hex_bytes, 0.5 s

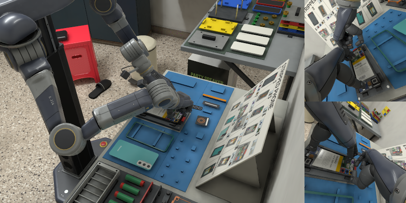R 53 787 787, -2 100 7, 65 -4 76, 4, tips 18 32 106, 18 59 107, 6 44 73, -10 40 65, -21 39 59. L -6 792 849, 2 100 -7, -89 5 46, 90, tips 15 7 124, 21 -99 125, 4 -98 125, -13 -99 122, -28 -99 105. Base. Camera 834, -3 67 74, 100 5 0

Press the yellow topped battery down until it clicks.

7E1DF58A582D7AA67AF5E7FF80E80D80181F8118017FD80E8017FB80C80080080080D80480280E84D7FB1517FF7F27FF800800800800800800800800800800800800800800800
